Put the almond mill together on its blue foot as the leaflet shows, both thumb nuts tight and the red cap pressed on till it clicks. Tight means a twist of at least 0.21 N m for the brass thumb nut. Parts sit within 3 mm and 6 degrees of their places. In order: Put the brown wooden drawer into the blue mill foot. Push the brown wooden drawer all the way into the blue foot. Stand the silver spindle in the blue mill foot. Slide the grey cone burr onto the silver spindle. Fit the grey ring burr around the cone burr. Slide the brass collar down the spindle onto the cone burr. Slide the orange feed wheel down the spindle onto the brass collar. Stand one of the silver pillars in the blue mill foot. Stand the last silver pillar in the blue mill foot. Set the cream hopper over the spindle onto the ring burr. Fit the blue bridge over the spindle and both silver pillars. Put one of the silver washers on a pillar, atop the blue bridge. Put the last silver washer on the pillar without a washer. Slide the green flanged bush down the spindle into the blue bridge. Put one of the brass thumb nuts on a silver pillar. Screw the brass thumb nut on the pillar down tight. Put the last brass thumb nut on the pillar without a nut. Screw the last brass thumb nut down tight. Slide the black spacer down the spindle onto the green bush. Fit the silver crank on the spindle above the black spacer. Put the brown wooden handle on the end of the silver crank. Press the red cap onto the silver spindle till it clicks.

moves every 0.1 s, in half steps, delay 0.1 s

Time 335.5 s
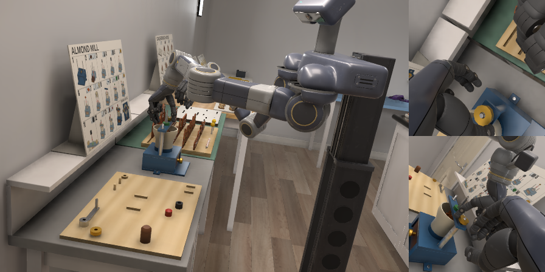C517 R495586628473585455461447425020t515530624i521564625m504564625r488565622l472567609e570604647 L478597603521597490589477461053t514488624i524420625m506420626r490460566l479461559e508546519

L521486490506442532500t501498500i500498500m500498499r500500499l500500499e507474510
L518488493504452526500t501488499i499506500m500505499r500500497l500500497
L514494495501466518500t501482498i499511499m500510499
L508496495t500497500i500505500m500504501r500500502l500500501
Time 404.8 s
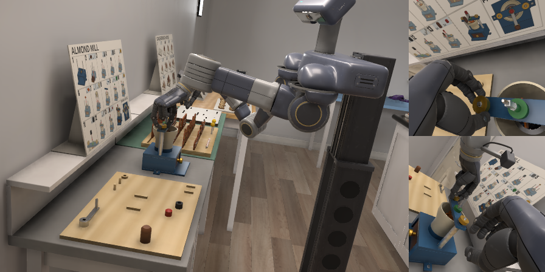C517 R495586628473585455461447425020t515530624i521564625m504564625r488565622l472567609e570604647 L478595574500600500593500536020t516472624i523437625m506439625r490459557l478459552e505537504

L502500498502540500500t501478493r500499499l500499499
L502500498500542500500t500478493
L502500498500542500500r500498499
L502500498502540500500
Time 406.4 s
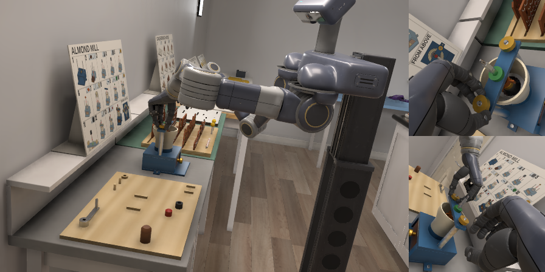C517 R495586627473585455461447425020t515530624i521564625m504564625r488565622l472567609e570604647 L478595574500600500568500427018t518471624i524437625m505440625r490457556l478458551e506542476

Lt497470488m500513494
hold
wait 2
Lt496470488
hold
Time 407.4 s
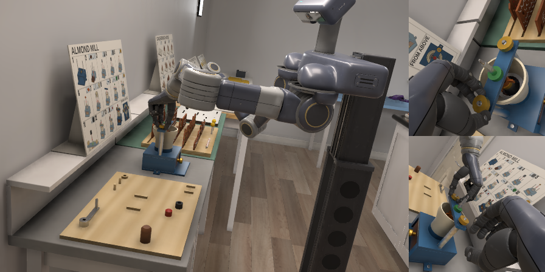C517 R495586628473585455461447425020t515530624i521564625m504564625r488565622l472567609e570604647 L478595574500600500568500426020t518472624i524436626m505439625r490457556l478458551e506542476

Lt500502500i500497500m500498500
Lt500503500i500497500m500497500
Lt499507500i500494500m500491500r500501502l500501501
Lt498505500m501490500r500504504l501502505
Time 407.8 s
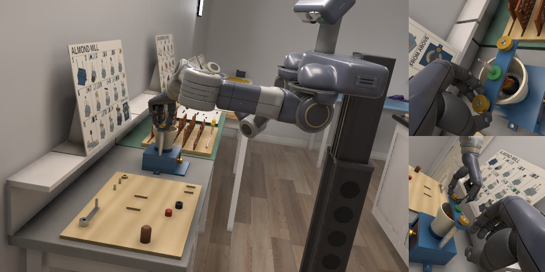C517 R495586628473585455461447425020t515530624i521564625m504564625r488565622l472567609e570604647 L478595574500600500567500426028t518476624i524432626m505434625r490457556l478458551e506542476

Lt498502500i499494499r500501505l500501504
Lt498500500m501498500r500501503l501502504
Li500499500r500499504l501501504
Li500501500l501501504
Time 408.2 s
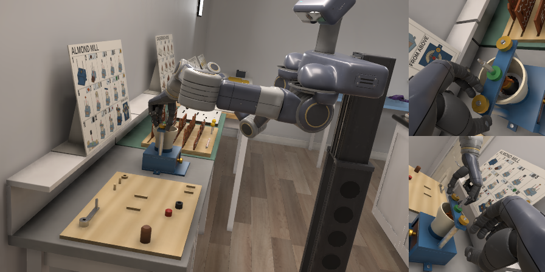C517 R495586628473585455461447425020t515530624i521564625m504564625r488565622l472567609e570604647 L478595574500600500567500426037t516479624i523426625m506428625r490459561l479461556e506543476

Lr500500503
Li500501500
Lr500500502l500500501
Lr500501501
L502498498500486500500t499501500i500499500m500499500r500501501e499490510
L502498498500458500500
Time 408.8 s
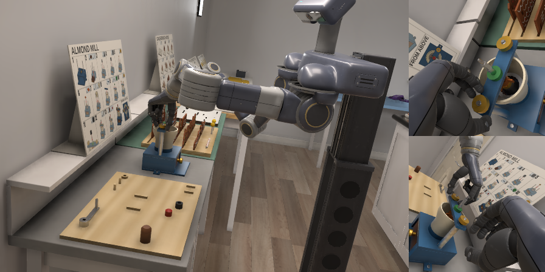C517 R495586628473585455461447425020t515530624i521564625m504564625r488565622l472567609e570604647 L478595574500600500568500427036t516479624i524428625m506428625r490459565l479461560e506542476

L504498500500434500500e495470542
L504500500500422500500
L502498500500414500500e493482575
L500498498500412502500
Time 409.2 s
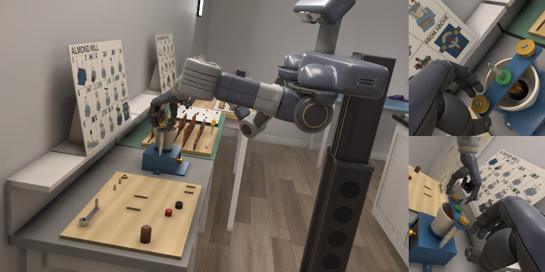C517 R495586628473585455461447425020t515530624i521564625m504564625r488565622l472567609e570604647 L478596574501600500595500470038t515479624i524427625m506427625r490460566l479461560e505536489

L502498498500420502500e500492580
L502498498500432500500
L502498498500452500500
L504500496
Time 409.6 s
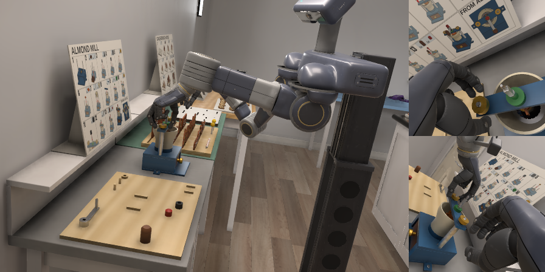C517 R495586628473585455461447425020t515530624i521564625m504564625r488565622l472567609e570604647 L478595574500600501597500525038t515479624i524427625m506427625r490460566l479461560e505536503

L502498496498496500500
L502498496
L504500498500500500500
hold
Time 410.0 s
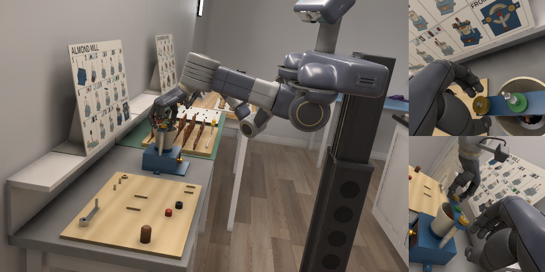C517 R495586628473585455461447425020t515530624i521564625m504564625r488565622l472567609e570604647 L478595574500600500595500530038t515479624i524427625m506427625r490460566l479461560e505536504

hold
Lt500495500i500504500m500505500
L502498498
Li500504500m500505500
Lt500496500i500504500m500505500
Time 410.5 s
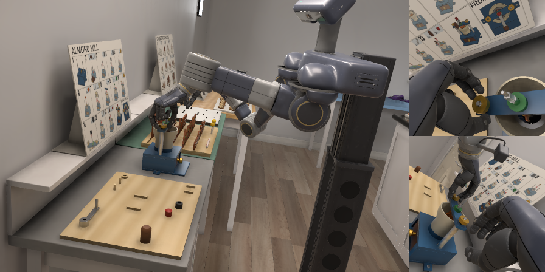C517 R495586628473585455461447425020t515530624i521564625m504564625r488565622l472567609e570604647 L478595574500600500595500530029t515475624i524431625m506432625r490460566l479461560e505536504

Li500504500m500505500
Lt500496500i500504500m500505500
Lt500502500i500504500m500505500
Li500504500m501500500
Lt501493499i500502500m500503499
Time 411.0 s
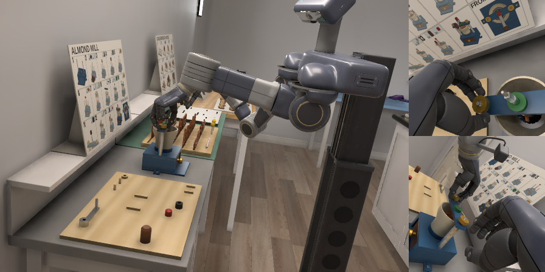C517 R495586628473585455461447425020t515530624i521564625m504564625r488565622l472567609e570604647 L478595574500600500595500530024t515475624i524435625m506437626r490460566l479461560e505536504

Lt502480495i499507498m500508496r500500498l500499498
Lt503470490i498512495m499513494r500500497l501500497
Lt502477493i498510496m499511495l501500497
Li498512496m500512495r500500497l501500497
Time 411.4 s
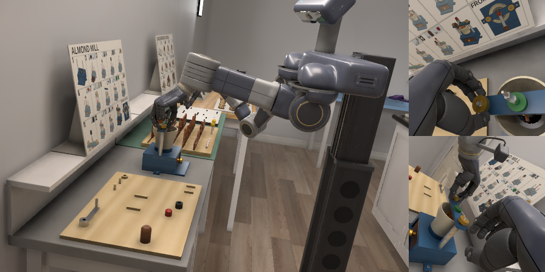C517 R495586628473585455461447425020t515530624i521564625m504564625r488565622l472567609e570604647 L478595574500600500595500530020t516471624i524436625m506438625r490460563l479461557e505536504

Lt501478493r500500497
Li498511497l500500498
Lm499511496r500500497l500500498
Lt501474491i498513496m499513495l500500498
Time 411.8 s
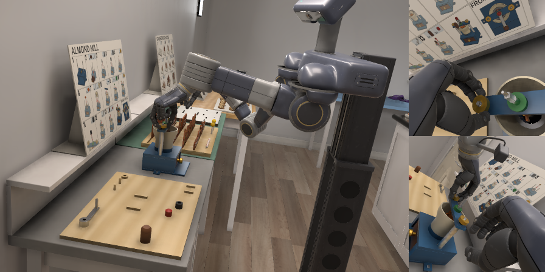C517 R495586628473585455461447425020t515530624i521564625m504564625r488565622l472567609e570604647 L478595574500600500595500530020t516472624i524437625m507438625r491460560l479461554e505536504

L500498498500510500500t502470488i498515494m499515493r500499497l500499498
L500498498500526500500t501477492i499511496m500511495l500499498
L502498498500538500500t501474491i498512496m499512495e499492464
L502498498502542500500t500471489i498514495m499513494r499499499l500499499
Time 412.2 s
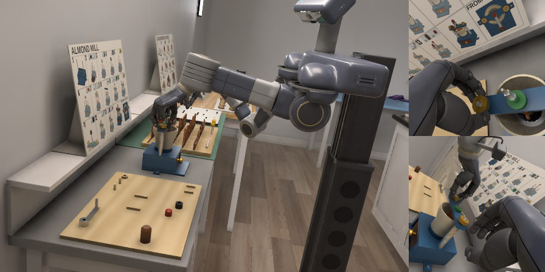C517 R495586628473585455461447425020t515530624i521564625m504564625r488565622l472567609e570604647 L478595574500600500598500518020t517472624i524437625m506439625r491459557l479460552e505535499

L500500500502542500500t501468487i497516494m499514494
L502500502500542500500m500512494r499498499l500499499
L502498502500542500500i498517494m501510495e501500462
L502498504502542500500
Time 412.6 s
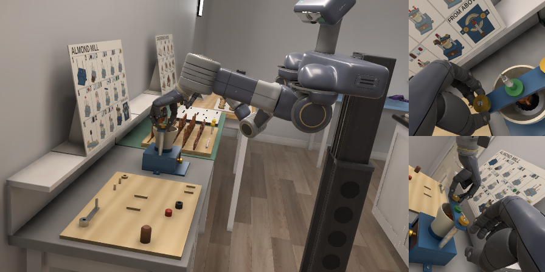C517 R495586627473585455461447425020t515530624i521564625m504564625r488565622l472567609e570604647 L478595573500600500599500487018t517471624i523435625m505442624r490458556l478459551e505536490

L502500504502542500500
L502500506502544500500t498468487
L504498506502544500500
L504500504502542500500e504510470
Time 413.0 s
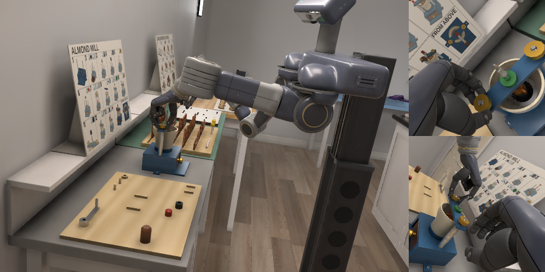C517 R495586627473585455461447425020t515530624i521564625m504564625r488565622l472567609e570604647 L477595573500600500592500460018t520471624i525436625m506441624r490457556l478458551e505537484

L504500504500544500500t495468487
L504500504500544500500
L506500504502534500500t493468487
hold
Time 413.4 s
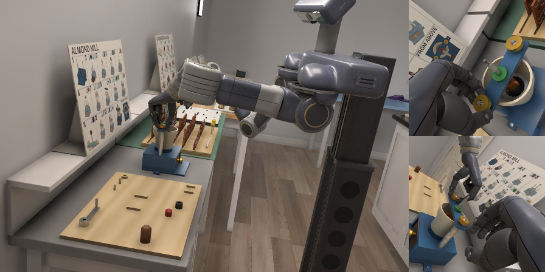C517 R495586627473585455461447425020t515530624i521564625m504564625r488565622l472567609e570604647 L477595574500600500573500432018t521471624i524436625m506441624r490457556l478458551e506541477

L506500504t491468487m500509496
Lt499469488
L510498505t509476491i496518493
Lt515483493i497516494m499511495
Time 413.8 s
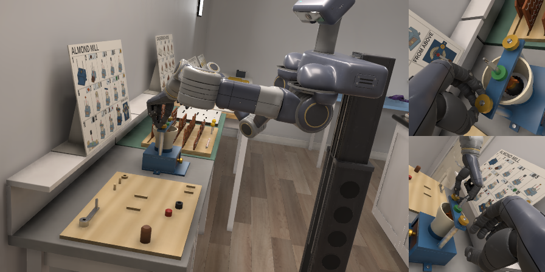C517 R495586627473585455461447425020t515530624i521564625m504564625r488565622l472567609e570604647 L476595574500600501571501429000t505450617i524439624m507445623r490457556l478458551e506541476

Lt512490496
Lt512489496i498515495
L516500499500502498500m498514494
Lt511488496i496516495m498515493
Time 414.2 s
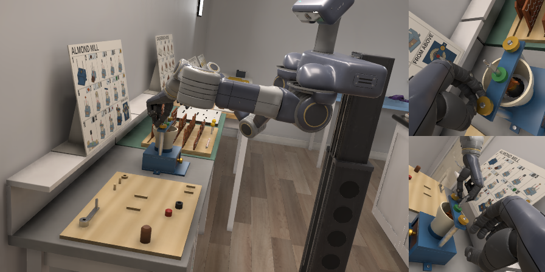C517 R495586628473585455461447425020t515530624i521564625m504564625r488565622l472567609e570604647 L476595574499600501571501429000t506448616i525440625m507443625r490457556l478458551e506541476

Lt512488495i496517494m499516492
Lt512487495i497518494m500517492
Lt512487494
Lt510491496i497515494m495515492r500500501l500500501
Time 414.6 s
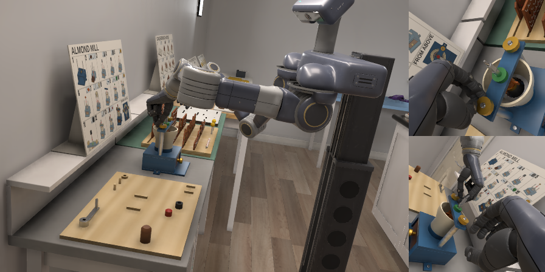C517 R495586628473585455461447425020t515530624i521564625m504564625r488565622l472567609e570604647 L476595574499600501570501429000t507448617i525441626m510444626r490457556l478458551e506541476

Lt507506502i498504497m496504496r500501504l501502502
L518502499t503523506i499491499m498490499r500502508l501502505
Lt503530507i500489500m500486500r500501506l501502507
Lt504534508i500487500m500488500r500500503l500501506
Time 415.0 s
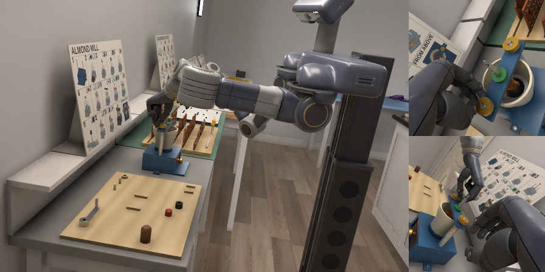C517 R495586628473585455461447425020t515530624i521564625m504564625r488565622l472567609e570604647 L476595574499600500570501429000t506448616i524439625m507440625r490459560l479460553e506541476

Lt507537507i500493500m499493500r500500502
Lt510535506i500498500r500500502
Lt514519502
Lt505497500r500501501
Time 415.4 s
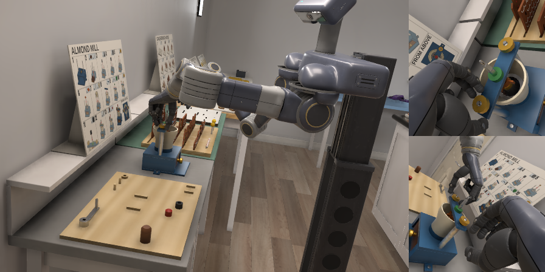C517 R496586627473585455461447425020t515530624i521564625m504564625r488565622l472567609e570604647 L478595574500600500570500428042t511485624i524428625m507428625r490459564l478461559e506541476

Lt500489500r500501501
Lt497489500
hold
hold
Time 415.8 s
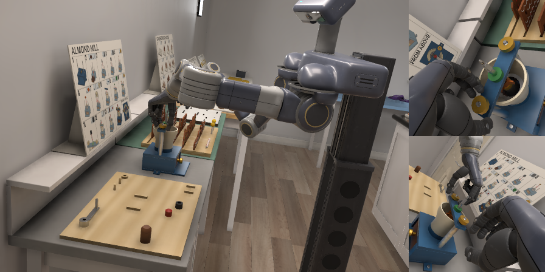C517 R495586628473585455461447425020t515530624i521564625m504564625r488565622l472567609e570604647 L478595574500600500570500429038t515481624i524428625m506428625r490460566l478461559e506541476

L502498498500478500500t499500500i500499500m500499500
L502498498500454500500t500501500e496478530
L502498498500438500500
L502498498498428500500e494476559
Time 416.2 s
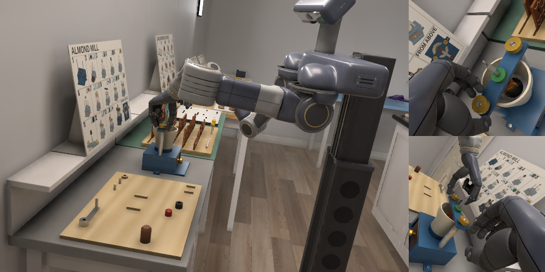C517 R495586627473585455461447425020t515530624i521564625m504564625r488565622l472567609e570604647 L478595574500600500581500442037t515479624i524428625m506427625r490460566l478461559e506539479

L502498498498426502500
L502498498500428502500e497490572
L502500498500438500500
L502498498498454500500
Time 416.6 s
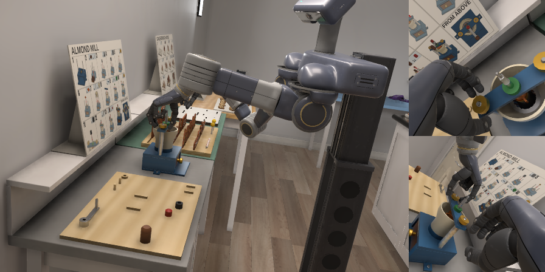C517 R495586628473585455461447425020t515530624i521564625m504564625r488565622l472567609e570604647 L478595574500600500600500498038t515480624i524427625m506427625r490460566l478461559e505535496

L504498496498474500500
hold
hold
L502500498
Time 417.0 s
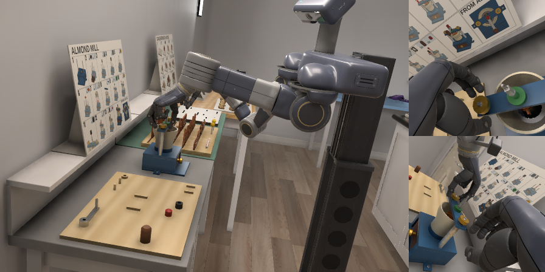C517 R495586628473585455461447425020t515530624i521564625m504564625r488565622l472567609e570604647 L478595574500600499599500515038t515480624i524427625m506427625r490460566l478461559e505536499

hold
hold
L502500500
hold
hold
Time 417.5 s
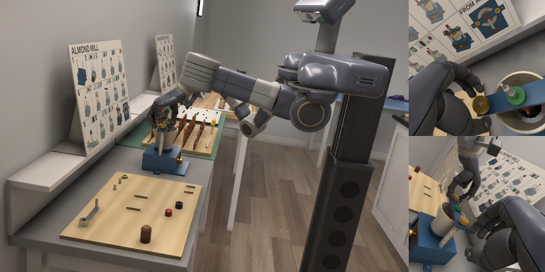C517 R495586628473585455461447425020t515530624i521564625m504564625r488565622l472567609e570604647 L478595574500600499599500514038t515480624i524427625m506427625r490460566l478461559e505536500

hold
Lt500491500i500508500m500508500
Lt500488500i500512500m500512500
Lt500494500i500506500m500506500
Lt501493498i499501499m500501499r500500499
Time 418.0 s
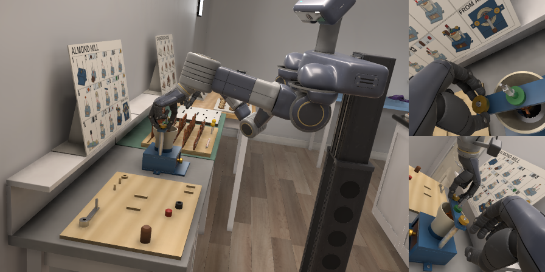C517 R495586628473585455461447425020t515530624i521564625m504564625r488565622l472567609e570604647 L478595574500600499599500514023t515473625i524436626m506436625r490460566l478461559e505536500

Lt502481493i498506497m499505496r500500497l501499498
Lt503470488i498512495m499511494
Li498513496r500500497l501499497
Lt503471489i498515496m500512496r500500497
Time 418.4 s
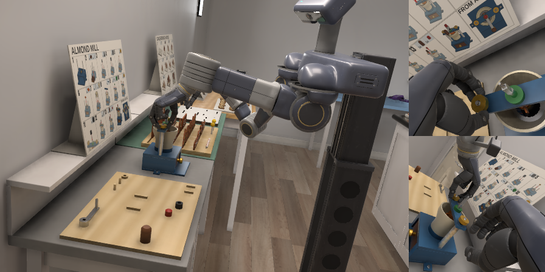C517 R495586628473585455461447425020t515530624i521564625m504564625r488565622l472567609e570604647 L478596574500600499599500514019t515470624i524436624m506436623r490460563l479460557e505536500

Ll500500498
Lr500500497l500500498
Li498514495l500500498
L502498498t503470488r500499497l500499498
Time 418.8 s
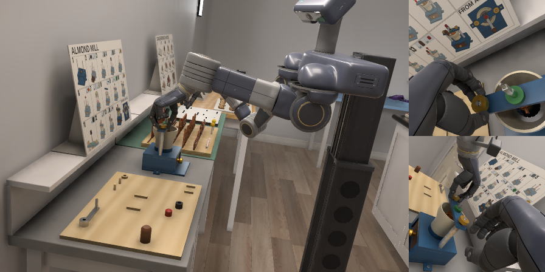C517 R495586628473585455461447425020t515530624i521564625m504564625r488565622l472567609e570604647 L478595574500600499599500514019t515471624i524436625m506437624r490460559l479460554e505536500

L508498499
L512498499r500499498l500499498
L516498501e502492502
L516498501502510500500t503473489i497516494m500514494r500499499l500499498
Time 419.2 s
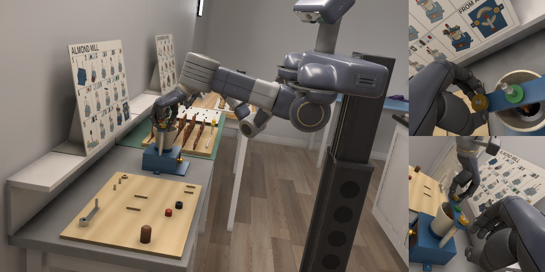C517 R495586628473585455461447425020t515530624i521564625m504564625r488565622l472567609e570604647 L479595574499600499599501515019t515468623i525434625m506435625r490459557l478459552e505535500

L516498501502526500500
L514498501500538498500
L514500503500544498500t501476490i497519494m499516493r499499499
L514500503502544498500e501500458
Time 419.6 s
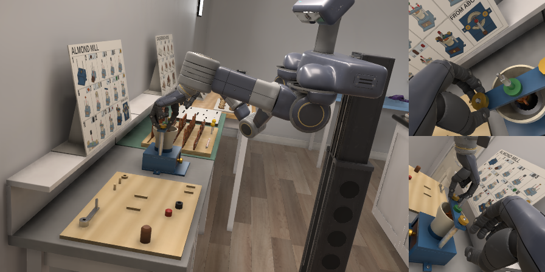C517 R495586627473585455461447425020t515530624i521564625m504564625r488565622l472567609e570604647 L479595574499600499600501491019t519467623i524432625m506435625r490458556l478458551e505535493

L514500505502544498500t497476490i497520493m499515493
L516498505500546498500
L516498505502546498500
L516500503502546498500t493477490i498523492m501513494r500499500
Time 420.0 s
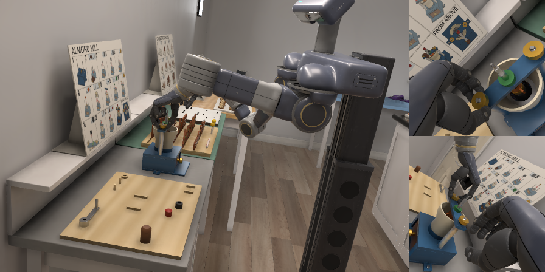C517 R495586627473585455461447425020t515530624i521564625m504564625r488565622l472567609e570604647 L479595573499600499592501462018t518466623i523430626m504438624r489457556l478458551e505536484

L518500505502546498500
L519500507502538498500t497478491i499525492m501510496e502512478
Le501502492
L519498511t508480491i499520494
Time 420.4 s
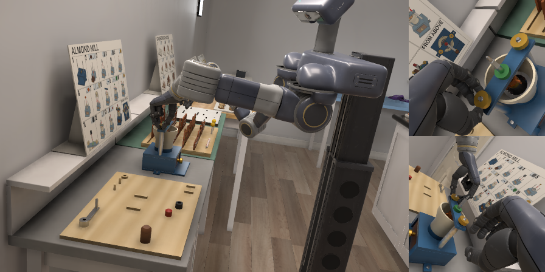C517 R495586627473585455461447425020t515530624i521564625m504564625r488565622l472567609e570604647 L478595572498600500582501443009t508460620i523430626m505443622r490457556l478458551e506538479

L513498513
L507498516t510480492i498523494m500507498
L505498516
L505498514i499520494m500504498
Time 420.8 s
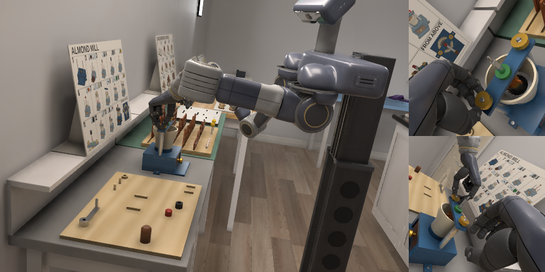C517 R495586627473585455461447425020t515530624i521564625m504564625r488565622l472567609e570604647 L477595572499600500581501442006t507461621i523433626m505447621r490457556l478458551e506538479

Lt510483493i499516495m501500499
Lt510489497i499515496m501501500
Lt509495499i499511497m500500501
Lt509497500i499509498m500499501
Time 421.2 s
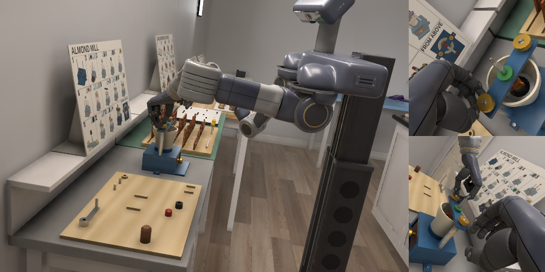C517 R495586627473585455461447425020t515530624i521564625m504564625r488565622l472567609e570604647 L476595573499600500581501442001t506457620i524437626m506446622r490457556l478458551e506538479

Lt509499501i498507498m500498501l500500501
Lt508507502i499501499m500492502r500500503l501501504
Lt506516503i500494499m500486502r501504506l501502506
Lt508519504i500491500m500486502r500503508
Lt508517503i500492500
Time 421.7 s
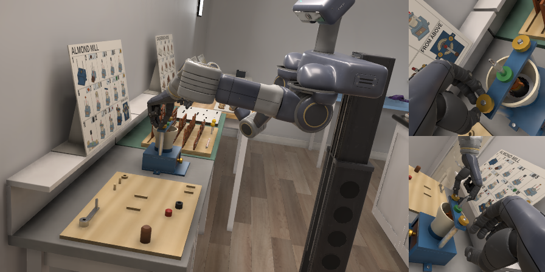C517 R495586627473585455461447425020t515530624i521564625m504564625r488565622l472567609e570604647 L477595573500600500581500441020t507469623i524434625m506434625r490459561l479460555e506539479

Lt508510501i500496500l500500502
Lt503503500r500500502
Lt501499500m500499500l500500502
hold
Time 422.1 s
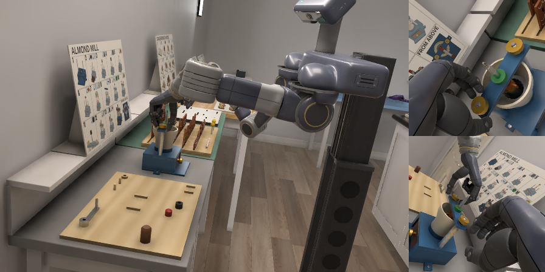C517 R495586628473585455461447425020t515530624i521564625m504564625r488565622l472567609e570604647 L478595575500600500580500440038t516481625i524428625m506429625r490460565l478460558e506539479

Lt499498500
Ll501501501
hold
hold
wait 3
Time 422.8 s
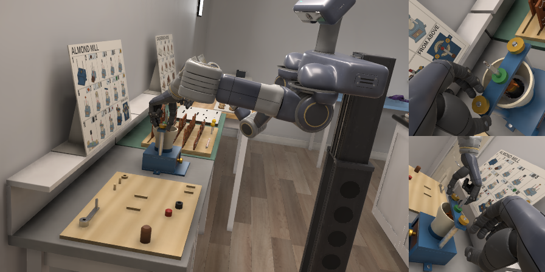C517 R495586628473585455461447425020t515530624i521564625m504564625r488565622l472567609e570604647 L478595574500600500580500441036t515478625i524428625m506428625r490460566l479461560e506539479

hold
L502472496i500501500m500501500
L502446496
L504436496e506470500
L505442492e508470495
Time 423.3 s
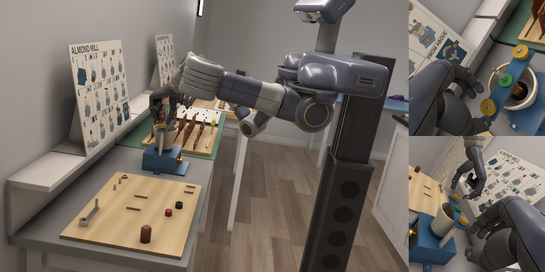C517 R495586628473585455461447425020t515530624i521564625m504564625r488565622l472567609e570604647 L478586574500600500580500441035t515478625i524429625m506429625r490460566l479461560e507534479

L512474473e509488479
L518510451e513500455
L525534428500498500500
L530548416500496500500
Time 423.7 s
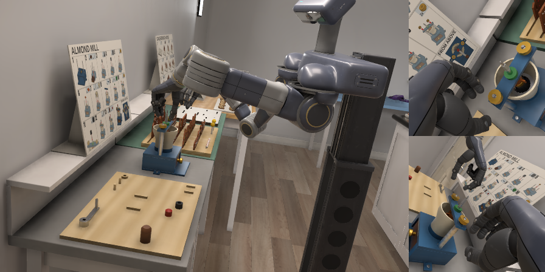C517 R495586628473585455461447425020t515530624i521564625m504564625r488565622l472567609e570604647 L481586564499600500581500441035t515478625i524429625m506429625r490460566l479461560e510533469

L532552411
L532552411500498498500e538524421
L532552413500496498500e545522423
L532552413e551524426
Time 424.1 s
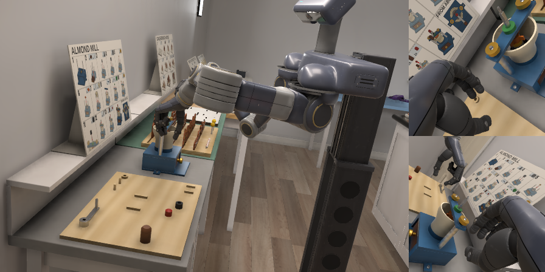C517 R495586627473585455461447425020t515530624i521564625m504564625r488565622l472567609e570604647 L487598545500600500582500443035t515478625i524429625m506429625r490460566l479461560e518539451

L534552413498498500500e559524424
L534552411498496500500e565526431
L532552411e575526430
L532552413500498500500e584524436
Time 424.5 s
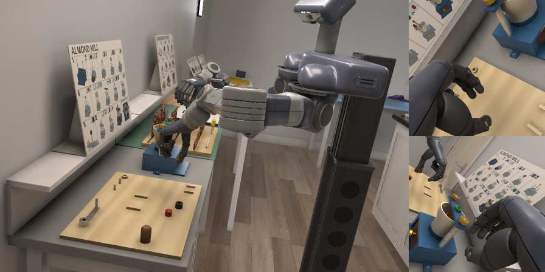C517 R495586627473585455461447425020t515530624i521564625m504564625r488565622l472567609e570604647 L494610526500600500584500445035t515478625i524429625m506429625r490460566l479461560e533545435

L532552413500496500500e590520441
L530550418
L525542432
L520532448500498498500
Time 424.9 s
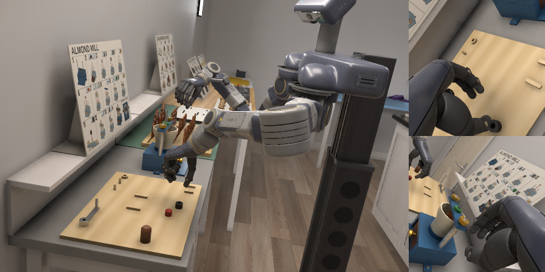C517 R495586627473585455461447425020t515530624i521564625m504564625r488565622l472567609e570604647 L499620510500600500585500447035t515478625i524429625m506429625r490460566l479461560e548548425

L512516471
hold
hold
hold
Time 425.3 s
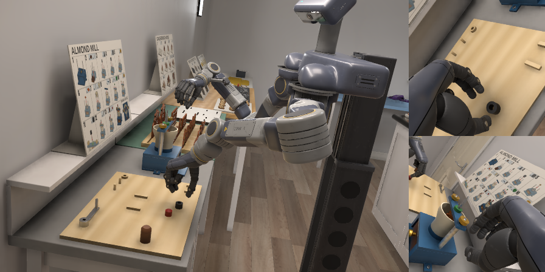C517 R495586627473585455461447425020t515530624i521564625m504564625r488565622l472567609e570604647 L501623505501600500585500447035t515478625i524429625m506429625r490460566l479461560e556549422

hold
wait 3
L502500502
hold
hold
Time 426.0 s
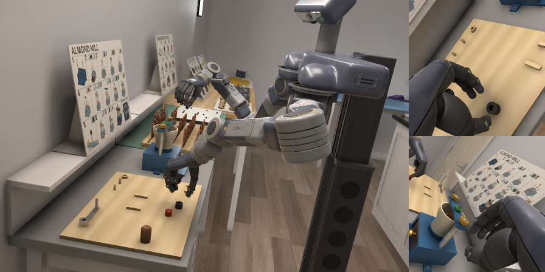C517 R495586627473585455461447425020t515530624i521564625m504564625r488565622l472567609e570604647 L501623505501600500585499447035t515478625i524429625m506429625r490460566l479461560e556549422

hold
L500516500500500502500t500499500
L498534500
L500536500
L502530500
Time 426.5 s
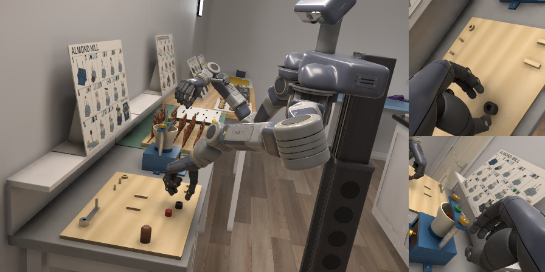C517 R495586627473585455461447425020t515530624i521564625m504564625r488565622l472567609e570604647 L501628505500600500585500447034t515478625i524429625m506429625r490460566l479461560e556555423

L502526498
L502522500
L502512502e496510502
Le494500502
